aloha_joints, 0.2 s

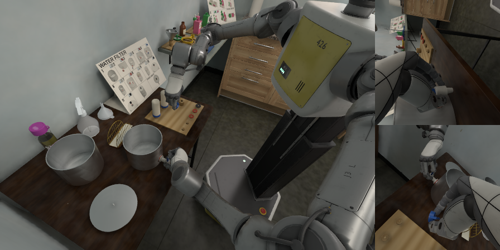R joints 40 54 -54 127 60 -64 5, 519 -133 171, -2 -9 -100, 38 92 -9, 7, tips 16 34 134, 17 65 135, 7 49 68, -11 46 60. L joints 53 53 -101 97 3 10 -8, 560 95 45, 58 -36 -73, 53 85 0, 14, tips 16 -35 135, 26 -67 135, 7 -65 135, -11 -47 60. Torso joints 785. Base. Camera 572 485 710, -13 -67 -73, -99 10 9
[0.929, 0.923, -1.755, 1.689, 0.060, 0.183, -0.133, 0.14, 0.016, -0.035, 0.135, 0.026, -0.067, 0.135, 0.007, -0.065, 0.135, -0.011, -0.047, 0.060, 0.693, 0.940, -0.943, 2.215, 1.041, -1.115, 0.094, 0.07, 0.016, 0.034, 0.134, 0.017, 0.065, 0.135, 0.007, 0.049, 0.068, -0.011, 0.046, 0.060, 0.785, 0.000, 0.000, 0.000]

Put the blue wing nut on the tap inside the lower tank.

[0.928, 0.924, -1.754, 1.690, 0.060, 0.184, -0.134, 0.00, 0.017, -0.055, 0.128, 0.024, -0.053, 0.130, 0.007, -0.060, 0.133, -0.011, -0.047, 0.060, 0.826, 0.777, -0.959, 1.989, 1.220, -1.179, 0.142, 0.00, 0.016, 0.046, 0.130, 0.019, 0.053, 0.131, 0.007, 0.049, 0.068, -0.011, 0.046, 0.060, 0.785, 0.000, 0.000, 0.000]
